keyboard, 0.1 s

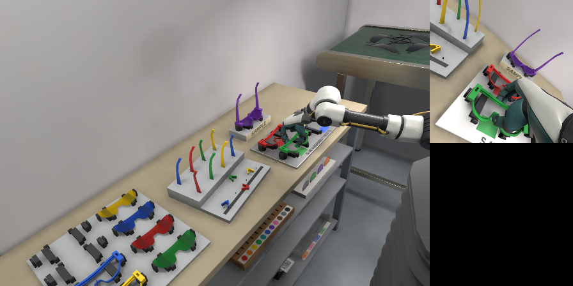R 232 661 934, -1 100 -1, -74 0 67, 29, tips 15 23 124, 24 66 126, 6 66 125, -10 42 56, -22 42 51. Base. Camera 697, -5 56 82, 100 9 0

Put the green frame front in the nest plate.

> f1 x15
